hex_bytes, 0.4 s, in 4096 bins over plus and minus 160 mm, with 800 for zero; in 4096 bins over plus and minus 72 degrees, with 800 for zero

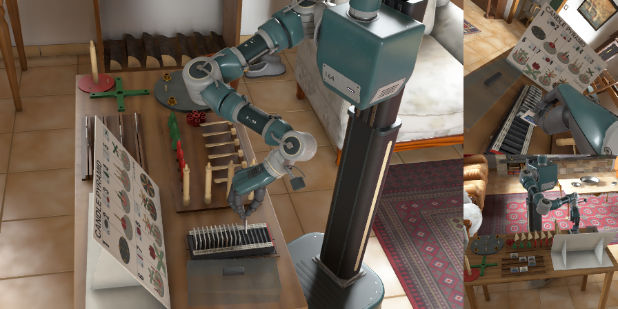R 83 1038 1057, -6 100 -1, -99 -6 -14, 0, tips 15 38 124, 24 52 126, 6 53 125, -10 43 56, -22 42 51. Base. Camera 1155, 3 63 78, 100 -5 0

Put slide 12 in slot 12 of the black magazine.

8167FA9667D2804808FFF800800800800800800800800800800800800800800800800800800
